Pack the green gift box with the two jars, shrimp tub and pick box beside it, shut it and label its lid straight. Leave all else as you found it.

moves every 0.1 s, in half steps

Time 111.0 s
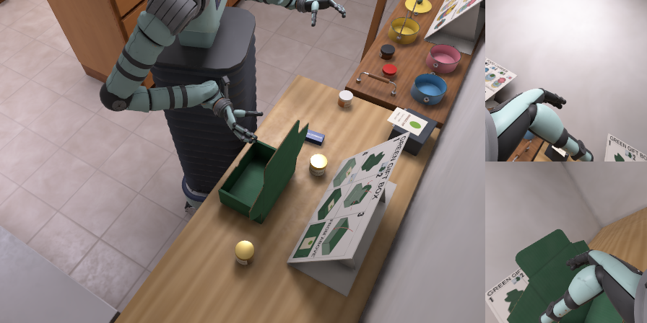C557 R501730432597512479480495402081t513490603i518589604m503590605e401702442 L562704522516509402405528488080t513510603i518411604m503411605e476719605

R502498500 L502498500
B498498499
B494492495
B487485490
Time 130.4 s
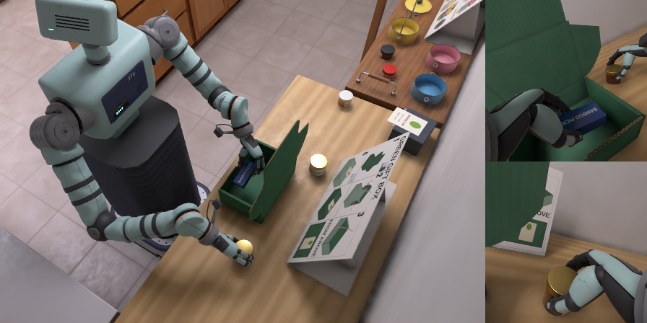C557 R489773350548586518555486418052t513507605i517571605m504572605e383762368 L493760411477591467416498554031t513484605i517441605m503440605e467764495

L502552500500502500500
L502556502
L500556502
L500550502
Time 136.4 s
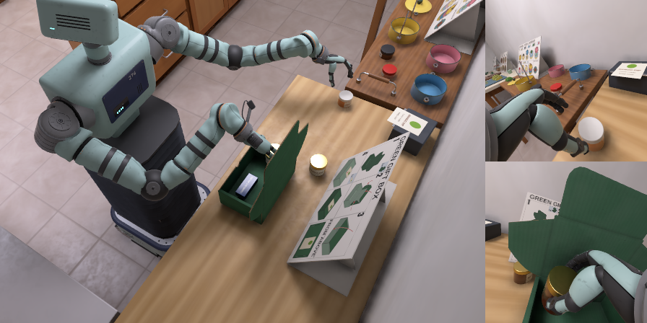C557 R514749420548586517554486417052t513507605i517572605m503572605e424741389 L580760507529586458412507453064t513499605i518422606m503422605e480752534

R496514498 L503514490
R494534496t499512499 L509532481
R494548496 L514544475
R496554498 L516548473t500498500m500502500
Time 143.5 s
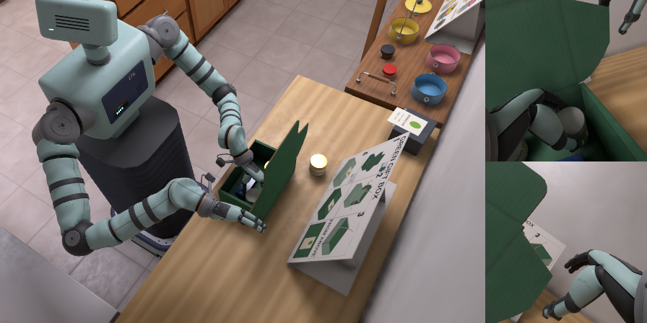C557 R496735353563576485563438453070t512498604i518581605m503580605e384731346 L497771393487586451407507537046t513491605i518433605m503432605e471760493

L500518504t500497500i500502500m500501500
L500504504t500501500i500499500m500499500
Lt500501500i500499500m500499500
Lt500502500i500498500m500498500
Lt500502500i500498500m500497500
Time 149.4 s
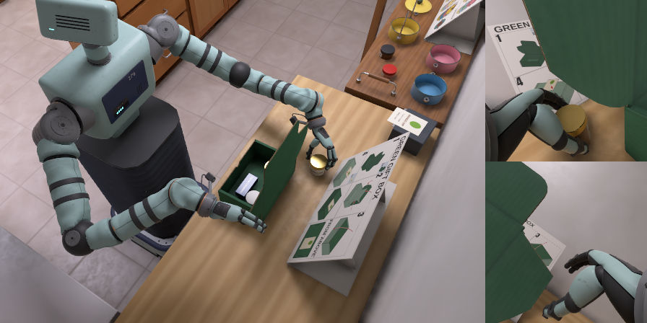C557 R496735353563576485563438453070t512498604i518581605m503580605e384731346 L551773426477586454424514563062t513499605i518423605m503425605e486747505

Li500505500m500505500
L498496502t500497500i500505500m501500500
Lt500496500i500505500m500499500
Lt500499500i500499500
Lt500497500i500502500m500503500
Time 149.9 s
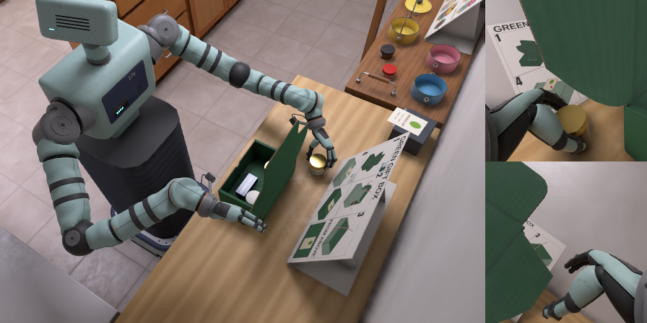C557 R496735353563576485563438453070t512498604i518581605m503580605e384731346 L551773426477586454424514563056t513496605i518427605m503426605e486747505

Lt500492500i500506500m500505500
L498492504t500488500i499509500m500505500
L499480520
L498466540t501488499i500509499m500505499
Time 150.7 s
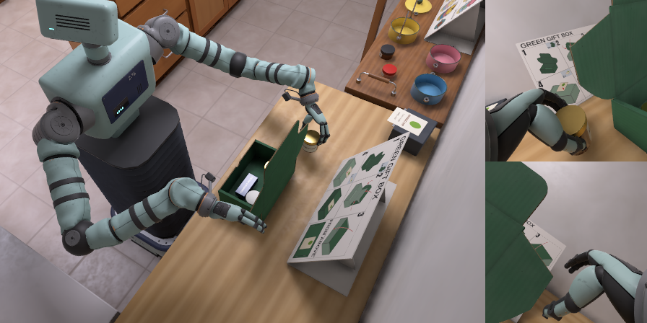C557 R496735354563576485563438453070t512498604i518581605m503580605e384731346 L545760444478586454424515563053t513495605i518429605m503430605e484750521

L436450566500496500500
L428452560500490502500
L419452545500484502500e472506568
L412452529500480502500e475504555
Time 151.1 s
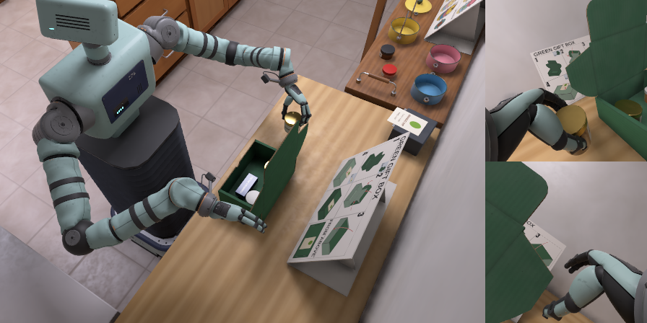C557 R496735354563576485563438453070t512498604i518581605m503580605e384731346 L529750455483586452418515555052t513495605i517429605m503430605e478752539

L412454501500478502500e486500529
L416462471500478502500e502498498
L429472442500478502500e518502461
L447482419500478502500
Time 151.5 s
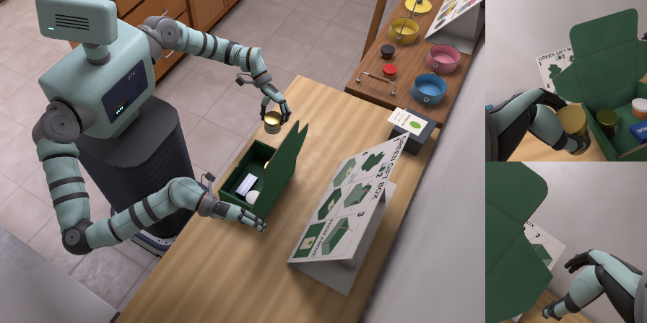C557 R496735354563576485563438453070t512498604i518581605m503580605e384731346 L513744447491586450409514540052t513495605i517429605m503430605e478752539

L462492406500480500500
L470498404498480500500t500487499
L476504404498478500500
L482510405500478500500
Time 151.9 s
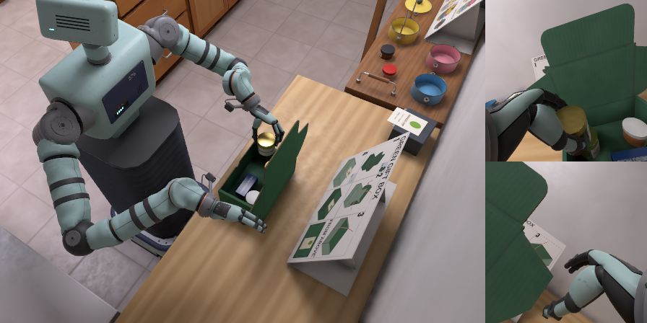C557 R496735353563576485563438453070t512498604i518581605m503580605e384731346 L508745425500586449404514524052t513494605i517429606m503429605e482753518

L486514407500480500500
L487516413498482500500
L490514433498488500500
L493510455500492500500
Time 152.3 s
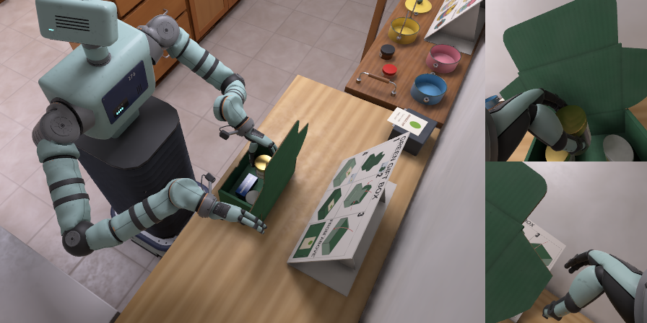C557 R496735353563576485563438453070t512498604i518581605m503580605e384731346 L506749408506586449402514513052t512494605i517429606m503429605e480754499

L497504480
hold
hold
hold
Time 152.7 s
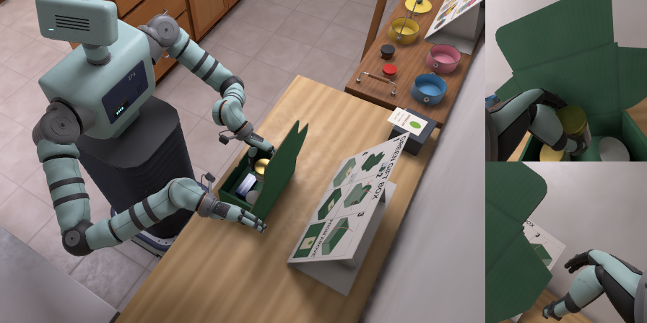C557 R496735353563576485563438453070t512498604i518581605m503580605e384731346 L505749406506586449402514512052t512494605i517429606m503429605e479754496

L502518504
L502540502
L502550504
L502552504
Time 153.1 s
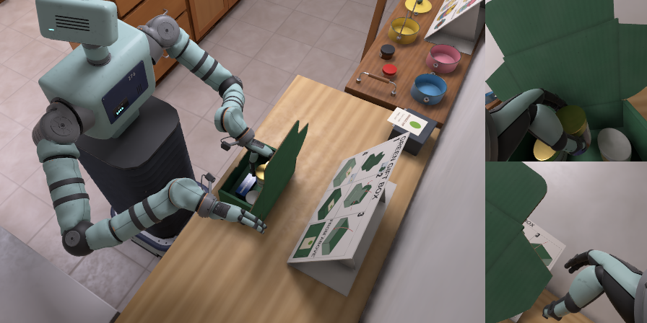C557 R496735353563576485563438453070t512498604i518581605m503580605e384731346 L506759406506586449402514512052t512494605i517429606m503429605e477756499

L500554504e495512520
L498552504e495510518
L498544502e493508514
L500534502t501491500i500506500m500503500e496506508
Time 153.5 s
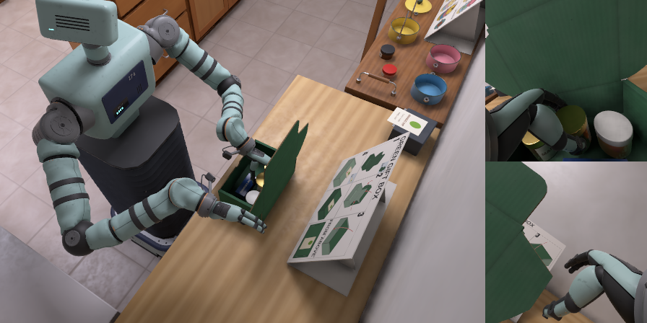C557 R496735353563576485563438453070t512498604i518581605m503580605e384731346 L506770406506586449402514512052t512494605i517429606m503429605e476759503

L500518502t500497500i500502500m500501500e498502504
Lt500501500i500499500m500499500
Lt500501500i500499500m500499500
Lt500502500i500498500m500498500
Lt500502500i500498500m500497500
L498496502t500503500i500497500m500497500
Lt500502500i500497500m500496500
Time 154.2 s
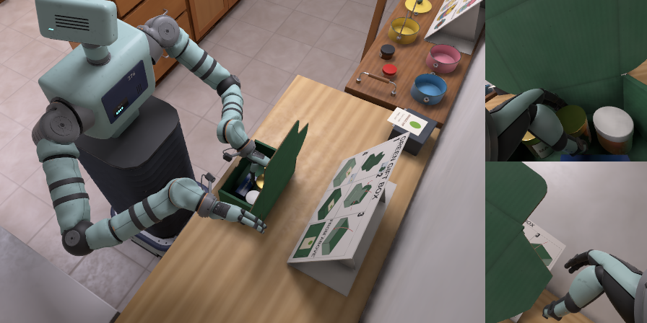C557 R496735353563576485563438453070t512498604i518581605m503580605e384731346 L506772406506586449402514512060t512498605i517425606m503425605e475759503

Lt500501500i500497500
hold
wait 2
L498472502
L498446504t500499500i500501500
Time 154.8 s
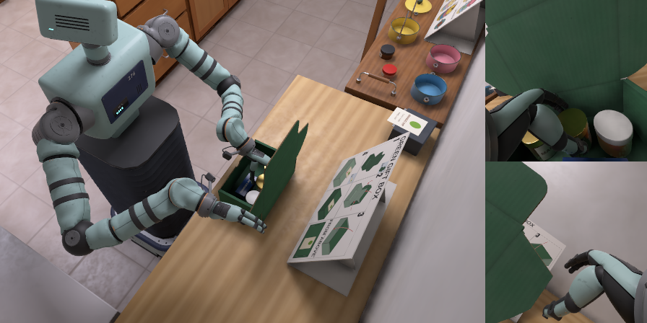C557 R496735353563576485563438453070t512498604i518581605m503580605e384731346 L506768406506586449402514512063t512499605i517423606m503423605e475759503

L496430504498500494500t500496500m500502500e515484487
L494422504499504486500t500499500m501500500e519480489
L489420509499508476500e516480497
L483420515500510468500e518480505
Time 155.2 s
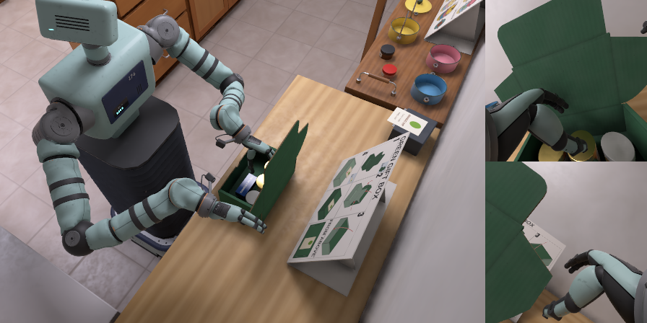C557 R496735353563576485563438453070t512498604i518581605m503580605e384731346 L505752408516584448405527516061t512497605i517424606m504424605e478756501

L481422517500510466500e519480509
L481422517500510466500e521478509
L485422517500510466500e523472509
L489424515500510466500e527468514
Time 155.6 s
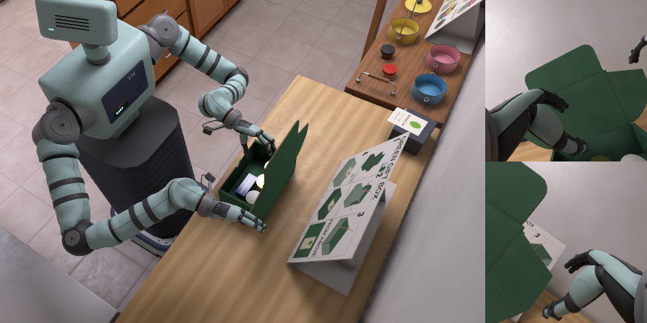C557 R496735353563576485563438453070t512498604i518581605m503580605e384731346 L502735411533578446417551523061t512497605i517424606m504423605e483751503

L493422512498512466500e529462514
L499422510498512466500e531456516
L510424507500510466500e533450518
L520428499500510466500e533444522
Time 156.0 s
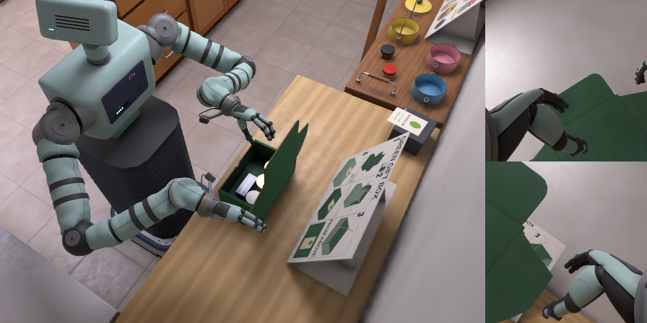C557 R496735353563576485563438453070t512498604i518581605m503580605e384731346 L504718412547567443435570529061t512497605i517424606m504423605e490741506

L535438490498512466500
L549452483498512466500
L555470477500510468500
L556484473500510470500
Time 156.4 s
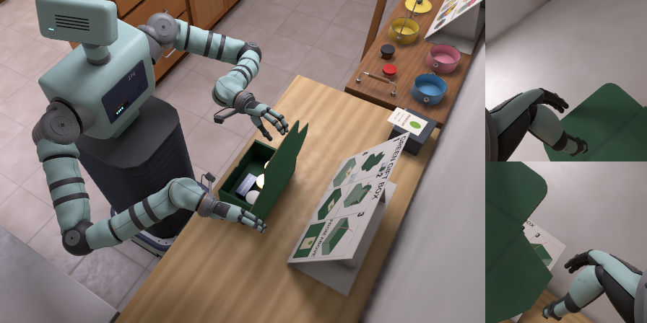C557 R496735353563576485563438453070t512498604i518581605m503580605e384731346 L515709407558554439457584533061t512497605i517424606m504423605e495730511

L545496477499508476500e508478508
L531500484499506482500
L514500493
L502498498
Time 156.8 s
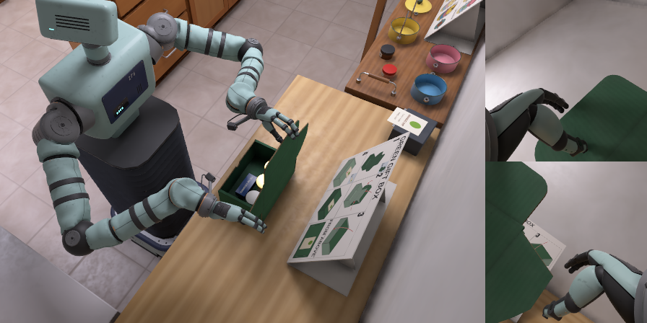C557 R496735353563576485563438453070t512498604i518581605m503580605e384731346 L521709404561547436468588534061t512497605i517424606m504423605e496727512

hold
hold
L498516502500502500500
L498536500
L498540502
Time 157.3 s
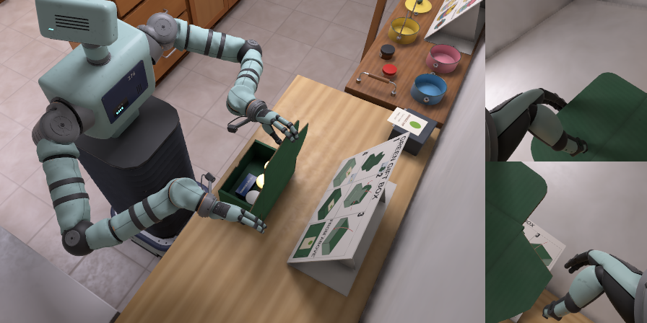C557 R496735353563576485563438453070t512498604i518581605m503580605e384731346 L521713403560547436468588535061t512497605i517424606m504423605e495730512

L494536506
L483522511
L475512515e497510510
L475512515e497508512
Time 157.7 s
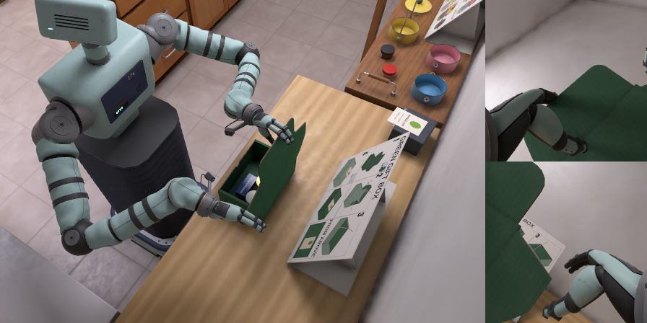C557 R495735354564576485563438453070t512498604i518581605m503580605e384731346 L518718406561547435468588534064t512497605i518419604m504423605e494734514

L477516515i500507501e493514512
L477520515i500509501e491518511
L477524515i500511502e491520511
L481528513i500512502e491520511
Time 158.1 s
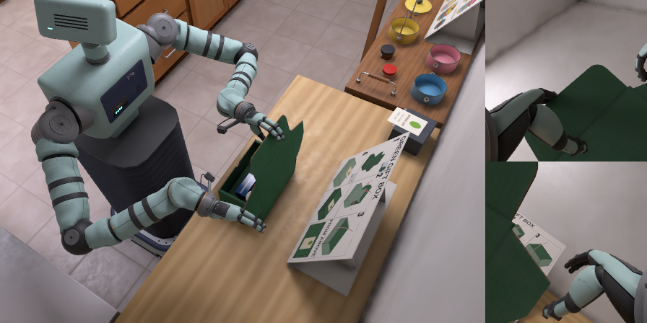C557 R495735354564576485563438453070t512498604i518581605m503580605e384731346 L512720409561546435468589534065t512497605i518417603m504423605e492737517

L485532511i500514503e491520511
L489532513i500515503e491518515
L491526517i500513502e491514519
L489522519e491514519
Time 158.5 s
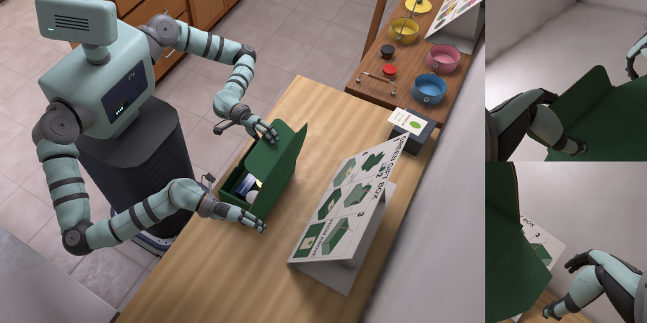C557 R496735353563576485563438453070t512498604i518581605m503580605e385731346 L509726412560547436468588534059t512498605i518428606m504423605e490740520

L485524515e489516513
L487528509i499502500e489516509
L494530506i499500500e490516507
L500534502i499499500e492516506
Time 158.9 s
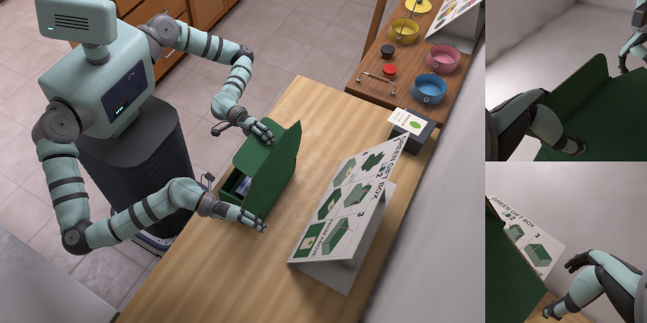C557 R495735354564576485563438453070t512498604i518581605m503580605e384731346 L507730414560547435468588534059t512498605i518428606m504423605e488744523

L504536498i500502500e492514502
L508538494m499502500e492514500
L512538493i500511501e494512498
L510532493i500516501m500510501e496506498
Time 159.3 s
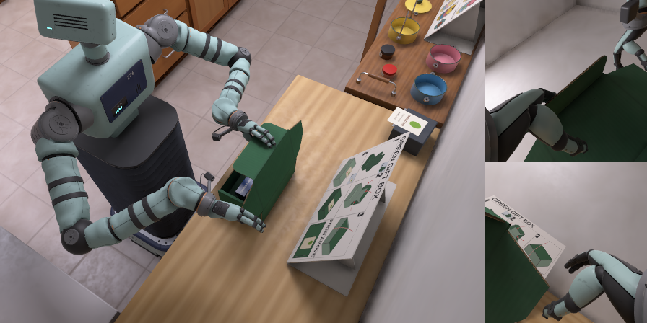C557 R495735354564576485563438453070t512498604i518581605m503580605e385731346 L507736414561545435470589533071t512498605i518414604m503413604e487746523

L508518494i500518502m500512501
L504494500i500520501m500515501
L504472506i500520501m500517501
L511454513i500518500m500517500
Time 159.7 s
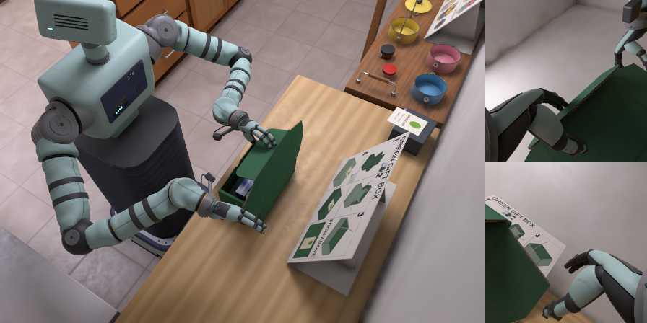C557 R496735353563576485563438453070t512498604i518581605m503580605e384731346 L507734414561546435469589534062t512498605i518424605m504421605e487745524

L523446521m500513500e521458515
L528444526i499508500m500502501e523452521
L536448528500498504500m500495501e519452525
L550460539503496512500i499497501m500492501
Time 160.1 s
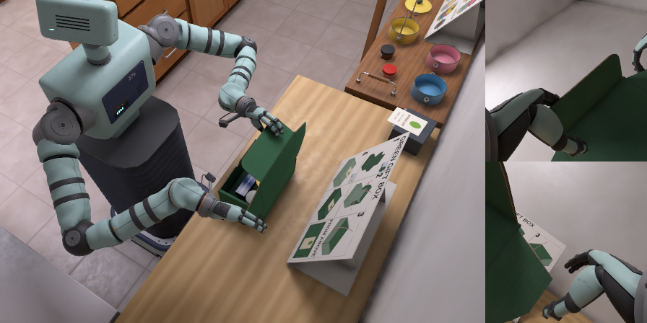C557 R496735354563576485563438453070t512498604i518581605m503580605e384731346 L514723419560548436467588534052t512498605i518436605m504429605e492736528

L565476548507494520500t500499500i500491501m500496500
L575492551507492524500t500504500i500485500m500493500
L579508549506490526500i500487500e504456536
L575524547506490526500e500462532
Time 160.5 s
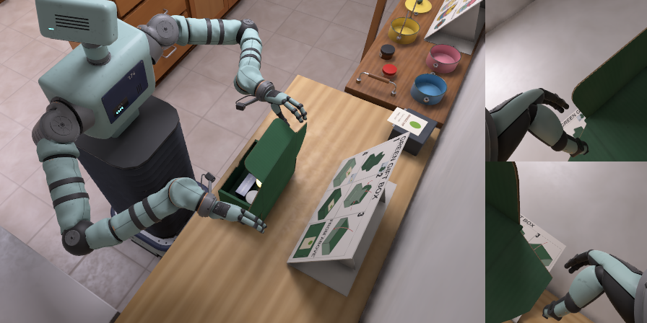C557 R496735354563576485563438453070t512498604i518581605m503580605e384731346 L530722430554561442450579536065t512500605i517423606m503421606e493725538

L569534546506490526500e498470526
L564540542507492524500
L556542533507492522500
L543532517505494516500
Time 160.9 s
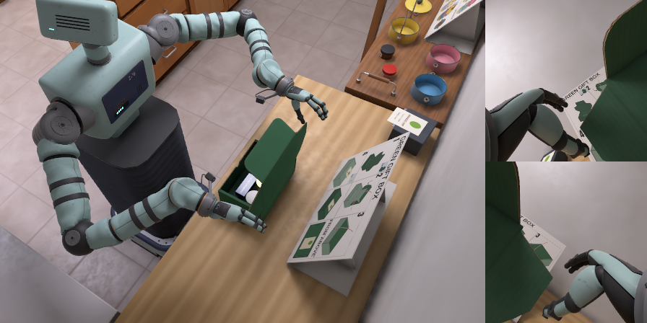C557 R496735354563576485563438453070t512498604i518581605m503580605e384731346 L545731438545573448434566536069t512502605i517419606m503420606e492720542

L530524504503496512500
L514512499
L502500500
hold
